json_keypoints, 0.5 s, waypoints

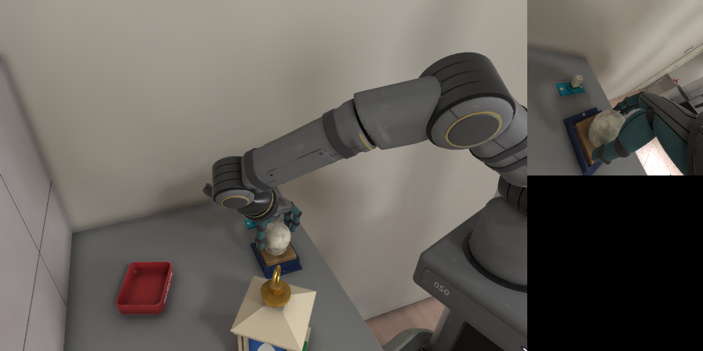R 340 -304 63, 0 -1 -100, -99 -13 0, 65, tips 12 0 105, 18 78 106, 3 78 105. Base. Camera 672 115 580, -48 -66 -58, -81 59 -1
{"arm": {"points": [340.2, -302.7, 182.6, 382.6, -298.1, 62.6, 298.0, -309.4, 62.6], "thumb": [12.4, 0.0, 104.5], "index": [18.0, 77.8, 105.6], "middle": [3.3, 78.0, 105.4]}, "base": [0.0, 0.0, 0.000]}

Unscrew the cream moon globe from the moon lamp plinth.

{"arm": {"points": [340.6, -303.5, 182.1, 376.2, -299.7, 62.1, 305.1, -309.4, 62.1], "thumb": [12.5, 9.2, 104.6], "index": [18.0, 69.8, 105.6], "middle": [3.3, 69.9, 105.5]}, "base": [0.2, 0.0, 0.001]}
